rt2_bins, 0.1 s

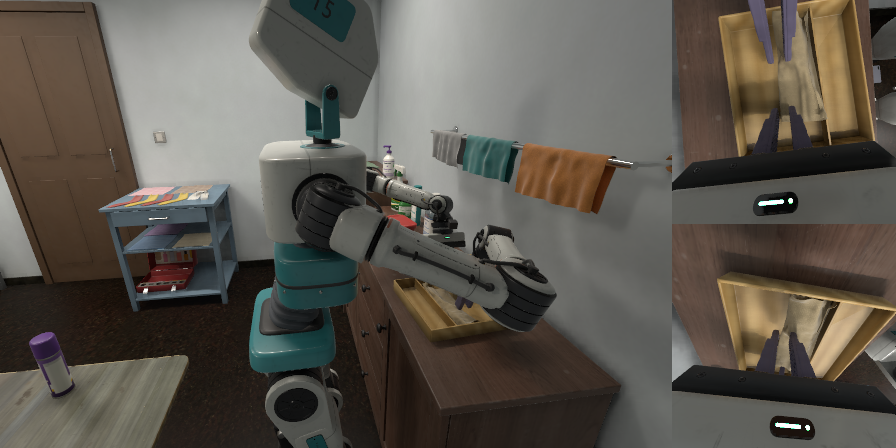R 469 -2 43, 1 36 -93, -100 -5 -3, 20. L 469 109 42, -1 -36 -93, -100 -4 3, 19. Base. Camera -10 -725 588, 14 93 -35, 99 -15 -2

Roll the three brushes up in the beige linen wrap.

0 129 129 126 128 128 128 216 128 128 126 128 128 128 217 128 128 128
